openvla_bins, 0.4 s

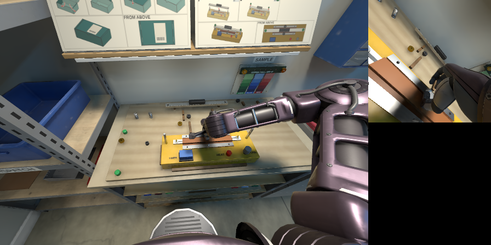R 97 53 559, 12 65 75, -9 -75 66, 11, tips 15 23 91, 14 57 92, 6 37 60, -8 35 51, -18 34 47. Base. Camera 543, 0 -66 -75

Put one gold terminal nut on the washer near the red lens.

128 118 117 128 128 128 33 128 128 128 128 128 127 128 128 128 128 128 130 128 128 129 128 128 128
